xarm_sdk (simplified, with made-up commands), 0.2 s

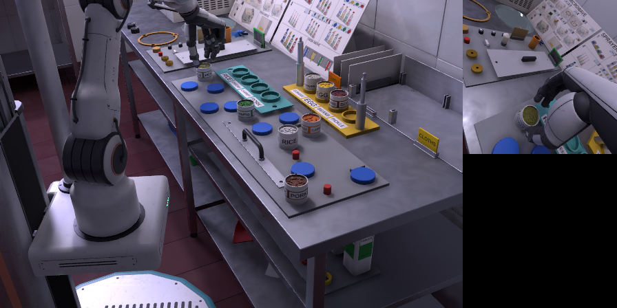R 280 674 89, 1 -1 -100, 53 85 0, 58, tips 21 27 177, 34 106 178, 9 106 178, -14 57 94, -30 56 85. Camera 378 -976 722, -1 85 -53, 100 -2 -5
arm.set_servo_cartesian([280.1, 674.5, 89.2, -179.8, 0.6, 148.1])
arm.set_gripper_position(359)
arm.move_thumb(21.4, 27.2, 176.7)
arm.move_index(34.1, 105.9, 177.6)
arm.move_middle(8.9, 106.3, 177.6)
arm.move_ring(-13.8, 57.0, 93.8)
arm.move_little(-30.4, 55.6, 84.7)

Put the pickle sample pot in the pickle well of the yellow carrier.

arm.set_servo_cartesian([277.8, 676.8, 89.1, -179.9, 0.0, 148.0])
arm.set_gripper_position(360)
arm.move_thumb(21.7, 27.2, 176.7)
arm.move_index(34.0, 106.0, 177.6)
arm.move_middle(8.8, 105.6, 177.5)
arm.move_ring(-13.9, 57.1, 93.4)
arm.move_little(-30.0, 55.6, 84.5)
